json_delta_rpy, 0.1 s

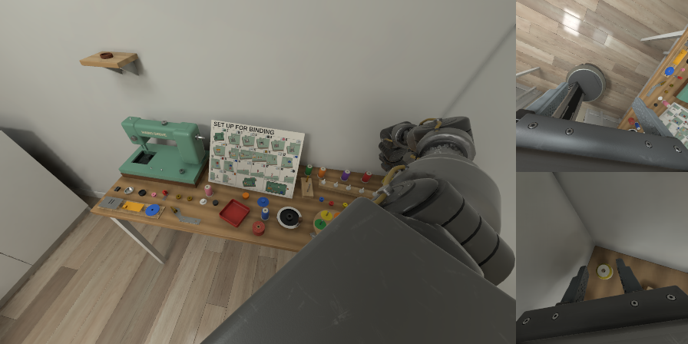R 190 -929 86, -19 -54 -82, -94 34 0, 48. L 379 280 481, 0 0 -100, 78 -62 0, 110. Base. Camera 112 -50 740, 53 -43 -73, -63 -78 0

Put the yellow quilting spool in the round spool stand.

{"right": {"position": {"x": 0.0, "y": -0.2, "z": -6.1}}}
